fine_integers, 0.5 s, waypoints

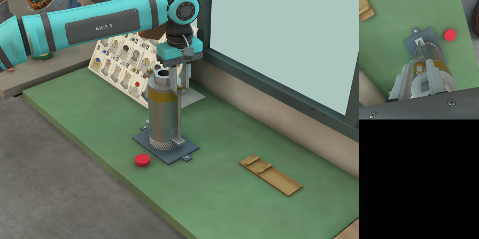R 833 -240 1035, 0 0 -100, -99 17 0, 25. Camera 85 -1229 1779, 50 66 -57, 80 -60 0
83308,-23951,103505,20257,-24012,61,2511

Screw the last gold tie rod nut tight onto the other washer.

83321,-23943,103518,26729,-16530,-72,2511
